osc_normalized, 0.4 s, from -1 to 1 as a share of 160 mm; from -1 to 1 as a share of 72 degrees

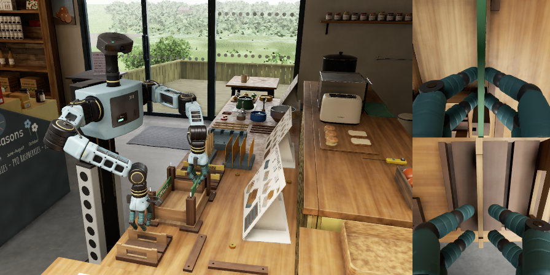R 464 -340 874, 0 0 -100, 25 -97 0, 15, tips 19 -16 131, 19 16 131, -19 16 131, -19 -16 131. L 537 -32 954, -2 2 -100, 97 25 -1, 1, tips 18 9 131, 19 -9 131, -19 -9 131, -19 9 130. Base. Camera 1259 -1248 1676, -46 82 -35, 87 49 0

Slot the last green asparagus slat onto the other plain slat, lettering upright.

[0.000, 0.000, 0.000, 0.000, 0.000, 0.000, 0.72, 0.000, 0.000, 0.000, 0.000, 0.000, 0.000, 0.000, 0.000, 0.000, 0.000, 0.000, 0.000, -0.006, 0.008, -0.055, -0.012, -0.004, 0.000, 1.00, 0.000, 0.000, 0.000, 0.000, 0.000, 0.000, 0.000, 0.000, 0.000, 0.000, 0.000, 0.000, 0.000, 0.000, 0.000]
